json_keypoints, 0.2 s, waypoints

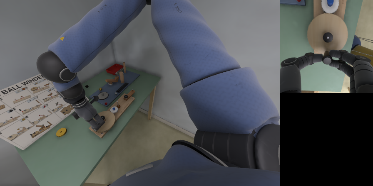R 468 77 84, -2 2 -100, -84 -54 1, 14, tips 0 -20 158, 15 17 159, -15 17 159. Base. Camera 129 -40 578, 63 -32 -70, -45 -89 0
{"arm": {"points": [470.5, 75.3, 203.6, 482.2, 86.6, 83.5, 453.5, 68.2, 83.8], "thumb": [0.0, -19.9, 157.7], "index": [15.2, 16.8, 159.2], "middle": [-15.2, 16.7, 159.4]}, "base": [0.0, 0.0, 0.000]}

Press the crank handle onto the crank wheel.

{"arm": {"points": [470.8, 75.7, 198.8, 476.7, 83.2, 78.7, 459.9, 72.4, 78.9], "thumb": [0.0, -11.9, 154.7], "index": [15.2, 8.8, 156.2], "middle": [-15.2, 7.7, 155.4]}}
